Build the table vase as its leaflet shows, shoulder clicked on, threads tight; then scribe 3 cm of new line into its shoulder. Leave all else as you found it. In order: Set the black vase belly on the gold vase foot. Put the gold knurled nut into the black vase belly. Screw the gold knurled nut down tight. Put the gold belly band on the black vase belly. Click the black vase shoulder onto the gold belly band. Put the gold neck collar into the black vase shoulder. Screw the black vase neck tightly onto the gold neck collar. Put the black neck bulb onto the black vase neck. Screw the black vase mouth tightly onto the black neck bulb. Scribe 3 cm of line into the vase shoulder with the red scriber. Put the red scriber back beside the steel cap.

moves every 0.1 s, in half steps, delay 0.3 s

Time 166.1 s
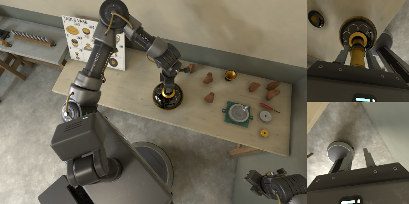C569 R600732233500600500573500432034e599645176 L510720351499600500506500400053e460622375

L500500500500438500460
L499500502500476500460
L500500500500496500460
L500500500500506500490e501492496
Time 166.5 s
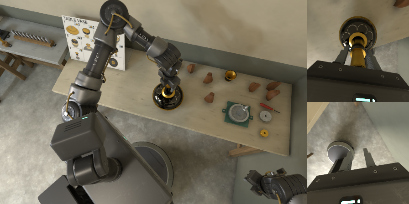C569 R600732233500600499573500432034e599645176 L510720351500600500569500427049e460625376

L500500500500538500490
L500500500500572500490
L500500500500590500500
L500500500500592500500
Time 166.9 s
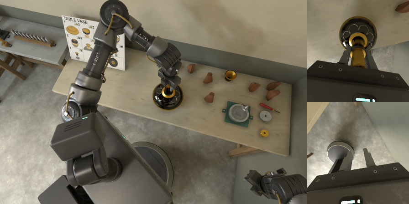C569 R600732233500600499573500432034e599645176 L510720351499600500569500428039e460625376

L500500500500592500500e501484491
L500502500500594500500
L500502500500592500500
L500506500500594500500
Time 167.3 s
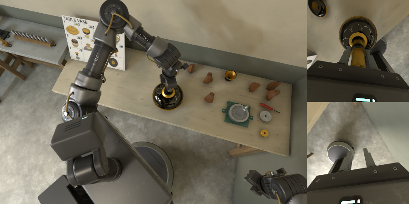C569 R600732233500600499573500432034e599645176 L510720351499600500505500400039e460622375

L500508497500594500500
L500508497500592500500
L500510497500586500500e505492494
L500510497500582500500
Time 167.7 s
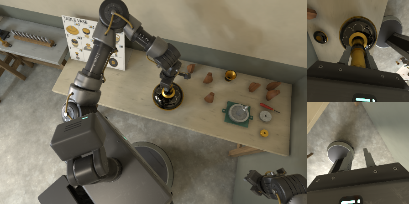C569 R600732233500600499573500432034e599645176 L510720351500600500449500414039e460621374

L500510497500578500500
L500510497500576500500
L500510497500578500500
L498508496500572500500
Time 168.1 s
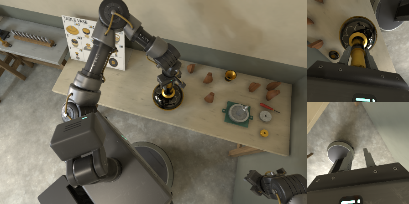C569 R600732233500600500573500432034e599645176 L510720351500600500409500458039e461619372

L498508499500548500500
L497508500500522500500
hold
hold
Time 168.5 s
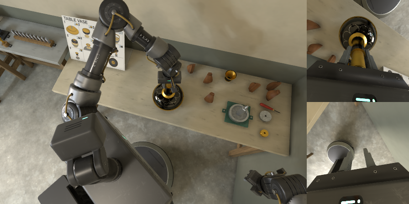C569 R600732233500600500573500432034e599645176 L510720351500600500400500507039e461618372

L498502503500498500500
L498500503500498500526
L498498503
hold
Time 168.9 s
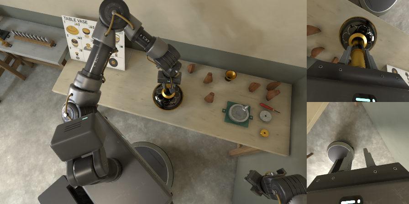C569 R600732233500600500573500432034e599645176 L510720351500600500401500511039e461618372

hold
L500500500500498500500
hold
hold
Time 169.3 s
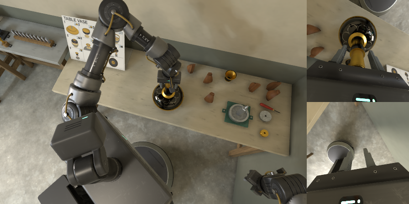C569 R600732233500600499573500432034e599645176 L510720351500600500401500511065e461618372

hold
R500496500 L499496502
R500492500 L500490500e496488495
R500482500e496482499 L500476500e491478491
R498472499e493468500 L498462499
R498466499 L498444499
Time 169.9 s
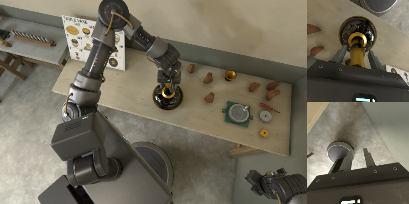C569 R600731233500600499573500432034e599645176 L510719351500600500400500510065e461618372

R497466500 L498432499
R499476502 L500426500
R500488500 L501426498
R502496501 L500436500
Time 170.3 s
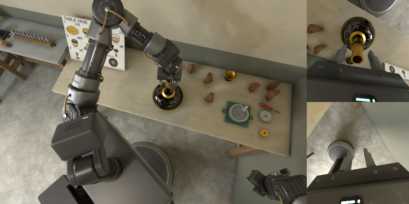C569 R600726233500600500573500432034e598640175 L510710351500600500400500510065e458612370

L500448500
R500498500 L500468500
L500482500
hold
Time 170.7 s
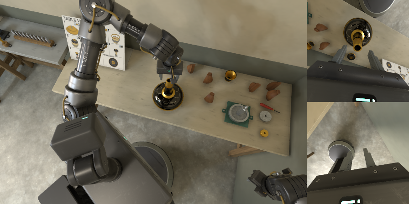C569 R600723233500600500573500432034e598638175 L510695351500600500400500510065e452603365

hold
hold
B503500504
B511500516
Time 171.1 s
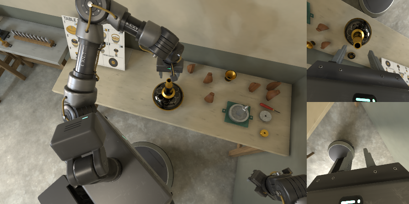C569 R600723233500600499573500432034e598638175 L510693351500600500400500510065e451602364

L500500503 B522501532
R503502510500500500500 L501504508 B534501546
L501506513 B543502556
B548502564
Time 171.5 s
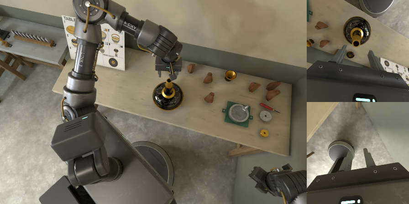C569 R602723239500600500575500434034e600638179 L507692354500600501400500506065e450602366

R499500504 B549503569
B547503567
B542502561
B534502549
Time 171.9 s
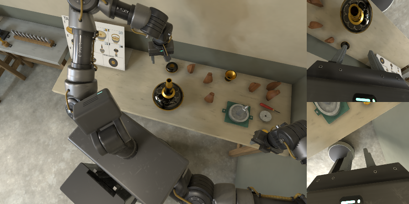C569 R612724280500600500586500448034e619639216 L499693377500600500401500489065e440602376

B525501536
B513500518
R500498490 L501496491
R501498488
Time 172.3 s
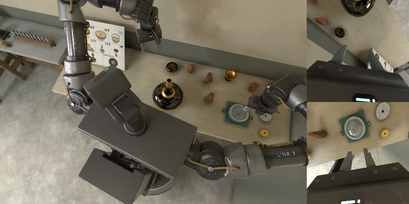C569 R613723319500600500593500464034e632638260 L486693395500600500404500472065e428602385

hold
hold
hold
hold
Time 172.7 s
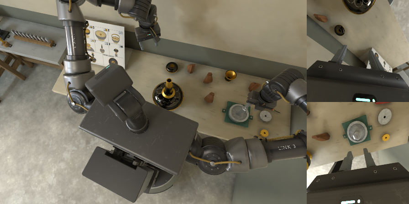C569 R614723320500600500594500465034e634639267 L485692395500600500404500471065e426602386

hold
hold
hold
hold
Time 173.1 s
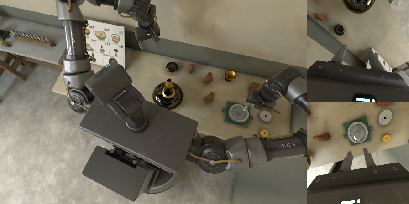C569 R613723322500600500594500465034e634639267 L485693396500600500404500471065e426602386

L502506504500498500500
L506514505500492500540
L518532506500480500540
L527550510500468500540
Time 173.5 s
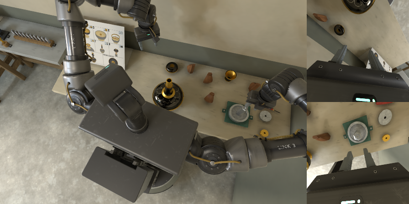C569 R613723322500600500594500465034e634639267 L485693396500600500404500471065e426602386

L539572518500458500540
L545588523500448500500
L550596524500444500500
L551596522501442498500
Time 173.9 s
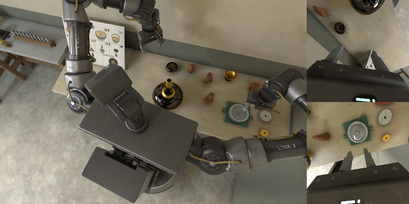C569 R613723321500600500594500465034e634639267 L490703398500600500413500451099e433609391

L551596522501442498500
L551598522501440498500
L552598523501442498500
L552596523501442498500
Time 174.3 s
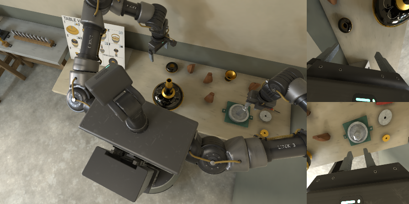C569 R613723322500600500594500465034e634639267 L499720402500600499435499424110e442620396

L551596525501442498500e559582501
L548592523503444500500
L543580519503452500500
L534566515501460498500
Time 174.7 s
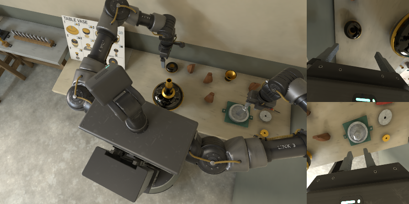C569 R613723322500600500594500465034e634639267 L510740407500600499472499404110e454639399

L522540511501474498500
L511522505501486498500
L505506504
hold
